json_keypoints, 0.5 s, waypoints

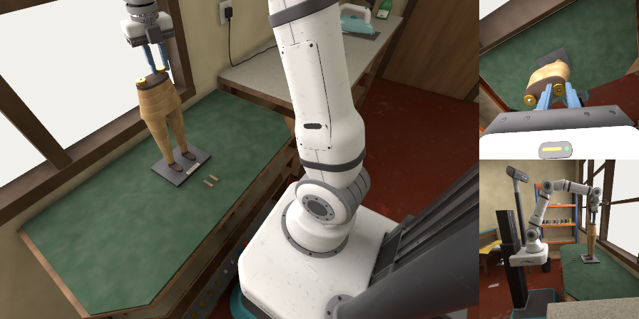R 589 -47 1139, 0 0 -100, -34 -94 0, 25. Base. Camera 48 319 1443, 40 -53 -75, -81 -58 -2
{"arm": {"points": [589.2, -47.1, 1259.0, 597.0, -26.3, 1138.9, 581.8, -68.5, 1139.0]}, "base": [0.0, 0.0, 0.000]}

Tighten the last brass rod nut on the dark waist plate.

{"arm": {"points": [589.5, -46.7, 1258.6, 608.3, -44.3, 1138.6, 570.7, -49.2, 1138.6]}}
